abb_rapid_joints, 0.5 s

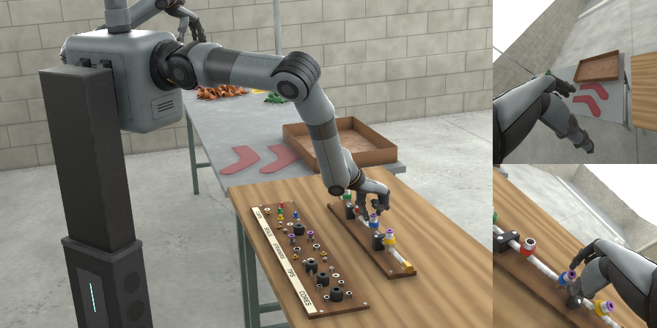R joints 14 92 -77 94 -20 -26 143, 427 -542 91, 10 -2 -100, 83 -55 9, 14, tips 17 25 124, 25 67 125, 6 45 71, -13 41 63. L joints 48 66 -19 123 63 -98 51, 561 230 530, 0 0 -100, -100 0 0, 96, tips 17 13 122, 29 -106 123, 6 -107 125, -18 -107 121. Torso joints 876. Base. Camera -1036 -1279 841, 73 59 -34, 61 -79 -7
T_ROB_R: MoveAbsJ [14.3,91.8,-76.7,93.9,-19.8,-26.2,143.3], vmax, fine, tool0;
T_ROB_R: g_MoveTo 14.3;
T_ROB_R: Set_thumb [17.2,25.3,123.7];
T_ROB_R: Set_index [25.3,67.2,124.9];
T_ROB_R: Set_middle [5.6,44.9,70.8];
T_ROB_R: Set_ring [-13.3,41.2,62.6];
T_ROB_L: MoveAbsJ [48.0,66.4,-19.4,123.3,63.1,-97.5,51.3], vmax, fine, tool0;
T_ROB_L: g_MoveTo 96.0;
T_ROB_L: Set_thumb [17.0,12.7,122.0];
T_ROB_L: Set_index [29.1,-106.0,123.5];
T_ROB_L: Set_middle [5.6,-106.9,124.6];
T_ROB_L: Set_ring [-18.0,-107.0,121.0];
Set_torso [875.6];
Set_base [0.0,0.0,0.0];

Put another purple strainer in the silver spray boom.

T_ROB_R: MoveAbsJ [12.5,95.1,-77.9,107.4,-18.7,-34.5,138.3], vmax, fine, tool0;
T_ROB_R: g_MoveTo 14.4;
T_ROB_R: Set_thumb [17.2,24.9,123.7];
T_ROB_R: Set_index [25.2,67.7,124.8];
T_ROB_R: Set_middle [5.6,43.6,74.0];
T_ROB_R: Set_ring [-13.3,40.4,65.7];
T_ROB_L: MoveAbsJ [48.1,66.3,-19.5,123.3,63.1,-97.6,51.3], vmax, fine, tool0;
Set_base [-0.1,0.0,0.0];
